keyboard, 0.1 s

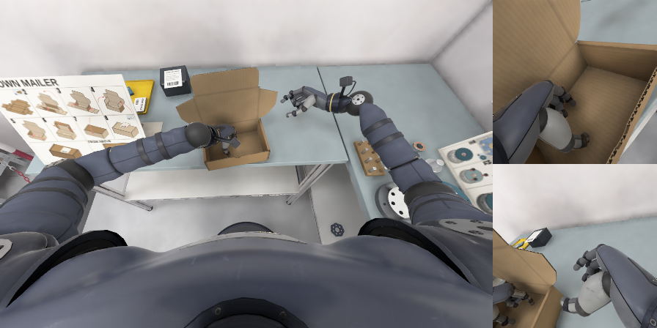R 148 472 463, -85 50 -16, -19 0 98, 35, tips 15 12 124, 15 81 126, 6 44 75, -10 40 66, -21 39 60. L -60 583 365, 13 99 -5, -33 0 -94, 34, tips 15 -13 124, 15 -81 125, 6 -43 74, -10 -40 66, -21 -39 60. Base. Head -2 64. Camera 1450, 0 90 44, 100 0 0

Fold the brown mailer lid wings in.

R> a4 s2 k1 q1 L> z7
